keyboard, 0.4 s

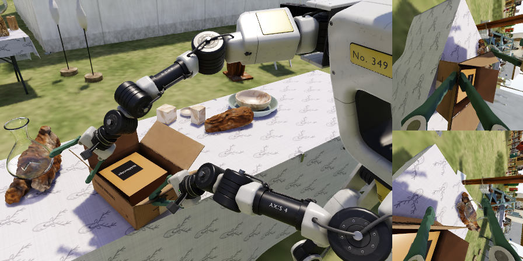R -408 584 745, -74 67 4, -67 -74 3, 124. L -137 666 680, -71 61 34, -45 -77 45, 2. Camera 856, -1 52 86, 100 1 0

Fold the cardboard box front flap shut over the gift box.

R> d42 r14 w42 L> x2
